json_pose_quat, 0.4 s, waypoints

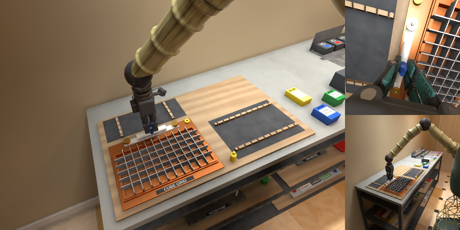R 830 -70 932, 1 1 -100, -90 43 0, 19. Base. Camera 340 217 1490, 57 -47 -68, -69 -71 -9
{"arm": {"position": [0.830, -0.070, 0.932], "rotation": [0.005, -0.532, 0.847, 0.002], "gripper": 0.019}, "base": [0.000, 0.000, 0.000]}

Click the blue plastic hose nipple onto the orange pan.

{"arm": {"position": [0.830, -0.070, 0.910], "rotation": [0.000, -0.531, 0.847, 0.003], "gripper": 0.000}}
